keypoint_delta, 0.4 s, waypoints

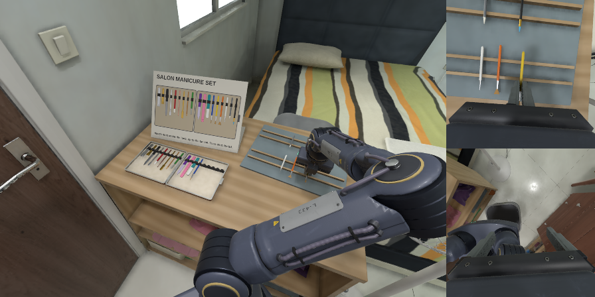R 349 339 -218, 0 100 0, 39 0 -92, 110. L 318 607 497, 13 96 26, 90 0 -44, 5. Base. Head 67 44. Camera 660, 0 70 72, 100 0 0

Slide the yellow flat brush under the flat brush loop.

R500500500 L340492496493499503501499498
